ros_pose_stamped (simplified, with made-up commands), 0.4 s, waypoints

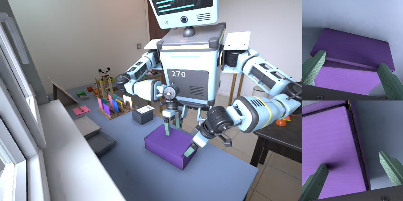R 374 28 92, 13 9 -99, -98 16 -12, 88. L 450 155 85, -7 -44 -89, 99 -16 0, 90. Base. Camera 944 280 552, -76 -51 -41, -53 85 -7
right_pose: {position: {x: 0.3738, y: 0.0276, z: 0.0921}, orientation: {x: -0.646, y: 0.758, z: -0.007, w: 0.082}}
right_gripper: {position: 0.0883}
left_pose: {position: {x: 0.4498, y: 0.1552, z: 0.0852}, orientation: {x: 0.740, y: 0.632, z: -0.175, w: 0.150}}
left_gripper: {position: 0.0899}
base: {forward: 0.0000, left: 0.0000, turn_left: 0.000}

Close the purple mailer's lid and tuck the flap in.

right_pose: {position: {x: 0.3737, y: 0.0283, z: 0.0776}, orientation: {x: -0.645, y: 0.762, z: 0.034, w: 0.046}}
right_gripper: {position: 0.0879}
left_pose: {position: {x: 0.4486, y: 0.1557, z: 0.0703}, orientation: {x: 0.739, y: 0.636, z: -0.171, w: 0.143}}
left_gripper: {position: 0.0902}
base: {forward: -0.0001, left: 0.0001, turn_left: 0.000}
